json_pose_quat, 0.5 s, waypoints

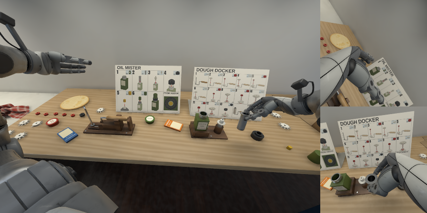R 634 -73 168, -21 58 -78, 98 14 -16, 12, tips 15 32 134, 16 71 135, 7 48 68, -11 47 61. L 377 546 357, 91 -32 -25, -24 -92 32, 104, tips 9 10 133, 25 -112 135, 6 -113 135, -11 -113 131. Base. Camera 128 46 488, 69 42 -59, 52 -86 0
{"right": {"position": [0.634, -0.073, 0.168], "rotation": [0.292, -0.638, -0.696, -0.152], "gripper": 0.012, "thumb": [0.015, 0.032, 0.134], "index": [0.016, 0.071, 0.135], "middle": [0.007, 0.048, 0.068], "ring": [-0.011, 0.047, 0.061]}, "left": {"position": [0.377, 0.546, 0.357], "rotation": [0.202, 0.789, -0.002, 0.580], "gripper": 0.104, "thumb": [0.009, 0.010, 0.133], "index": [0.025, -0.112, 0.135], "middle": [0.006, -0.113, 0.135], "ring": [-0.011, -0.113, 0.131]}, "base": [0.000, 0.000, 0.000]}

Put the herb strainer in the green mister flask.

{"right": {"position": [0.650, 0.016, 0.211], "rotation": [0.337, -0.571, -0.744, -0.087], "gripper": 0.000, "thumb": [0.015, 0.046, 0.130], "index": [0.018, 0.057, 0.131], "middle": [0.007, 0.048, 0.069], "ring": [-0.011, 0.046, 0.061]}, "left": {"rotation": [0.203, 0.789, -0.003, 0.580]}, "base": [0.000, 0.001, 0.000]}
